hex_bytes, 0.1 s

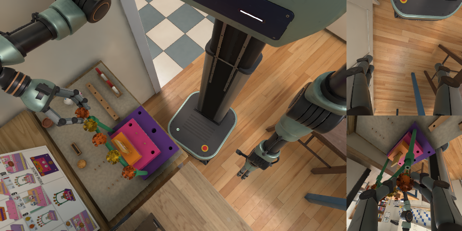R -315 512 174, 55 81 -21, 6 21 98, 25, tips 0 -21 146, 12 21 147, -12 22 147. L 309 968 49, 12 99 -4, 60 -4 80, 126, tips 0 75 145, 12 -74 147, -12 -74 147. Base. Camera 1592, -6 95 30, 100 7 0

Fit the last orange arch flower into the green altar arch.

80F80781A800800800EAB800800800800800800800800800800800800800800800000800800800800800800800800800800800800
